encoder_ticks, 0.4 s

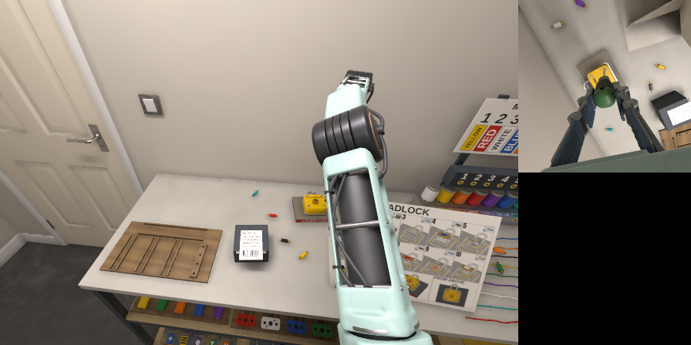R joints -12 58 -40 49 33 82 79, 686 -34 272, 0 1 -100, -99 11 0, 31. Torso joints 446. Base. Camera 4 146 773, 77 10 -63, 13 -99 0
1908,2703,1597,2606,2429,2982,2950,31,446,0,0,2048

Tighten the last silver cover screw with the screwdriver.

1936,2684,1677,2609,2361,2965,2387,0,447,0,0,2048
